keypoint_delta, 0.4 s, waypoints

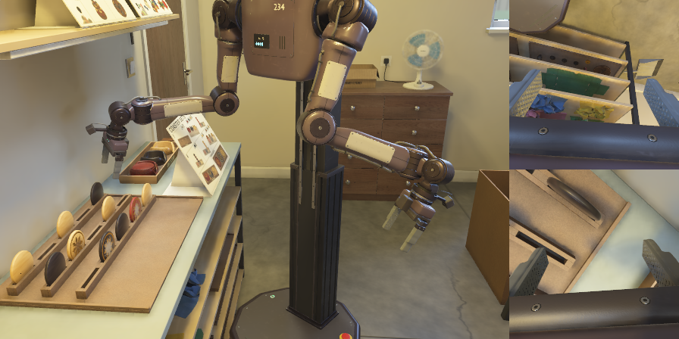R -520 556 1444, -30 95 5, -56 -23 80, 102. L 378 626 1059, -45 89 -5, 12 0 -99, 110. Base. Camera 696, -1 37 93, 100 2 0

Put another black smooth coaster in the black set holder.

R576513363421474475498492505 L500500500 B500500500
